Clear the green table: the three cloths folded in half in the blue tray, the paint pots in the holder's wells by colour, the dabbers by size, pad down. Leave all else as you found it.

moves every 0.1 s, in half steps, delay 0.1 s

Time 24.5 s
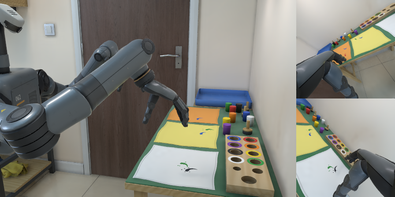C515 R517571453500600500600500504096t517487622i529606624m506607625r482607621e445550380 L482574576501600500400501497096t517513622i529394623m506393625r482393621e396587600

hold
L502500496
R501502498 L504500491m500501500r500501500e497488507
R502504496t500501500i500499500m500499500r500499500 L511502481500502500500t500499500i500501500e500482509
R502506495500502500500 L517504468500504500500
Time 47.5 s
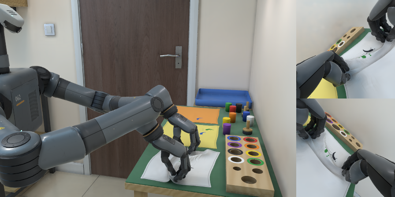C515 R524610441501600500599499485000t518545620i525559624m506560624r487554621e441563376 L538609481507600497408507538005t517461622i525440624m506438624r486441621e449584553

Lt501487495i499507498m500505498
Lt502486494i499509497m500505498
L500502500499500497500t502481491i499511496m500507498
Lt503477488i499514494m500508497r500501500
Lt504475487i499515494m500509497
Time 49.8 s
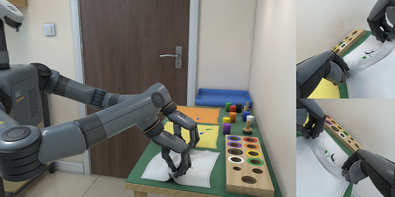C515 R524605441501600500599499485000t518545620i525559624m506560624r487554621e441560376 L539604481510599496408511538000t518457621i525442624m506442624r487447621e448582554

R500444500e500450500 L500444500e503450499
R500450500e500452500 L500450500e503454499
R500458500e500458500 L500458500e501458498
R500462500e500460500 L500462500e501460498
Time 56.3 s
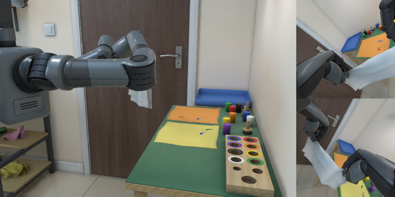C515 R496563566508598520570480568000t518545620i525558624m506560624r487554621e499532453 L478562606512598518418520446000t517456621i525442624m506442624r487447621e371559599

B505500579
B505500576
B505500571
B504500567
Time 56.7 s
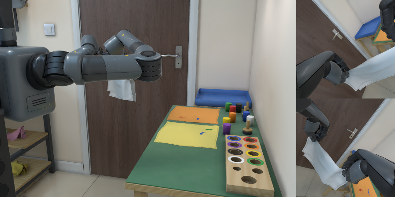C515 R477563592504598522555480581000t517545620i525558624m506560624r487554621e504532486 L452563627508598520431520430000t517456621i525442624m506442624r487447621e346559597

R501500498 B504500561
L501498498 B504500555
B503500548
R503500499 B503500542
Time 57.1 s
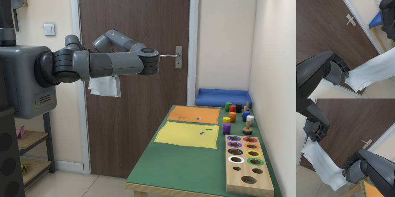C515 R455563612500598522538480590000t517545620i525558624m506560624r487554621e502532512 L423562642504598521446520418000t516455621i525442624m506442624r487447621e326559592

B503500535
Ri498477489r500499500 L503500499 B502500527
B501500520
B501500512
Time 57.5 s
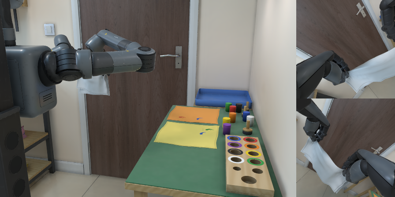C515 R439563622497598522527480594000t517546620i525558624m506558624r487554621e499532527 L404562648501598522456520412000t516455621i525442624m506442624r487447621e315559587

R503498497 L503498499
B504500496
B509500487
B517500477
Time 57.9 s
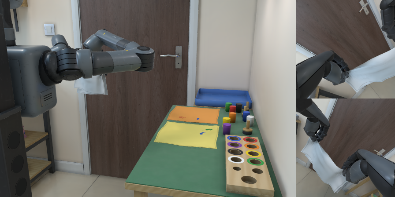C515 R436563624496598522524480595000t517546620i525558624m506558624r487553621e498532530 L400562649500598522459520411000t516455621i525442624m506442624r487447621e313559586

L503502503500500500500 B524499468
R504504502 B530499460
L504502502 B535499454
R503500499 L503500499 B541498448
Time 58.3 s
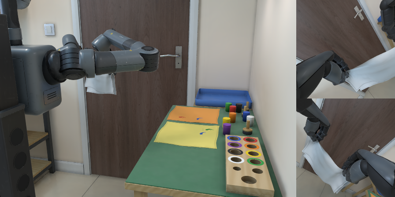C515 R451563627499598522533480592000t517546620i525558624m506558624r487553621e504532527 L417562655503598522451520415000t516455621i525442624m506442624r487447621e325559601

B546498440
B551497434
L504502500 B555497429
B557496425
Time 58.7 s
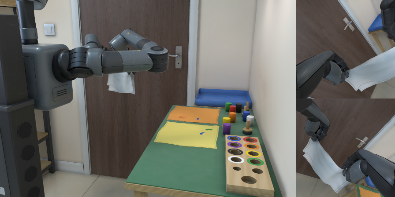C515 R479563630503598522548480585000t517546620i525558624m506558624r487553621e514532522 L451562664506598521437520425000t516455621i525442624m506442624r487447621e351559627

B559496422
B562495420
Li498522490 B562495419
R503500499 B562495419
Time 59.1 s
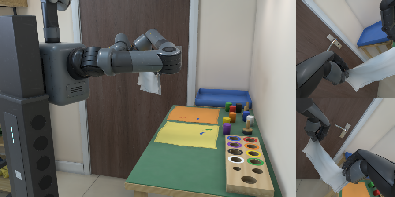C515 R512563627507598521565480573000t517546620i525558624m506558624r487553621e526532513 L492562666511598519423520440000t516455621i524442624m506442624r487447621e392559653

B561495422
B560495423
B558496426
B555496430
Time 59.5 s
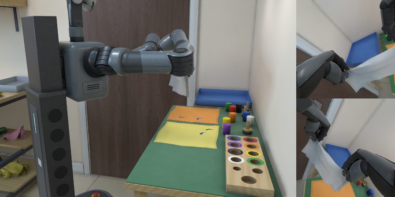C515 R555563613512598518583480553000t517546620i525558624m506558624r487553621e535532501 L546562655515598516409520464000t515455621i524443624m506442624r487447621e440559669

B551496435
B546497440
R496498498 B541497448
L496498500 B536498455
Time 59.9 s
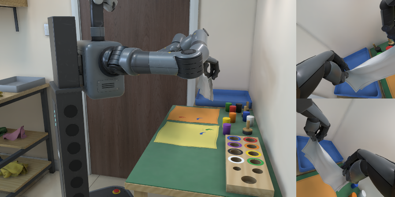C515 R583563595516598515592480535000t517546620i525558624m506558624r487553621e541532490 L583563638518598512403520483000t515455621i524443624m506442624r487447621e482559674

B530498462
R497498501m500489495 L497498503 B524498471
B517499479
B510499488
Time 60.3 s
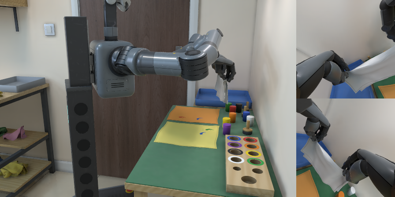C515 R598563581517598513595480523000t517546620i525558624m506558624r487553621e543532482 L604563625519598510402520495000t515455620i524443624m506442624r487447621e507559673

R497498503 L497498503
hold
Rm500489495
hold
